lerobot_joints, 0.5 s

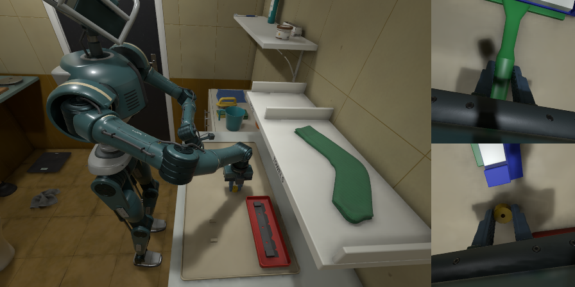R joints 82 32 -109 76 -91 66 -48, 525 -197 20, -1 0 -100, 100 5 -1, 27. L joints 55 6 -89 97 31 -92 92, 404 -54 23, 41 2 -91, 3 -100 -1, 26. Torso joints 509. Base. Camera 368 -728 704, 9 77 -63, 100 -7 5
{"right_j1.pos": 82.4, "right_j2.pos": 31.9, "right_j3.pos": -109.3, "right_j4.pos": 75.9, "right_j5.pos": -90.7, "right_j6.pos": 66.2, "right_j7.pos": -47.6, "right_grip.pos": 24, "left_j1.pos": 55.5, "left_j2.pos": 6.2, "left_j3.pos": -89.4, "left_j4.pos": 97.3, "left_j5.pos": 31.4, "left_j6.pos": -92.5, "left_j7.pos": 91.5, "left_grip.pos": 24, "t1.pos": 508.8, "forward.pos": 0.0, "left.pos": 0.0, "turn_left.pos": 0.0}

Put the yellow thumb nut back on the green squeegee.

{"right_j1.pos": 85.9, "right_j2.pos": 26.7, "right_j3.pos": -107.1, "right_j4.pos": 77.6, "right_j5.pos": -89.5, "right_j6.pos": 71.0, "right_j7.pos": -41.2, "right_grip.pos": 0, "left_j1.pos": 55.5, "left_j2.pos": 6.1, "left_j3.pos": -89.4, "left_j4.pos": 97.3, "left_j5.pos": 31.4, "left_j6.pos": -92.5, "left_j7.pos": 91.5, "left_grip.pos": 0, "t1.pos": 508.8, "forward.pos": 0.0, "left.pos": 0.0, "turn_left.pos": 0.0}
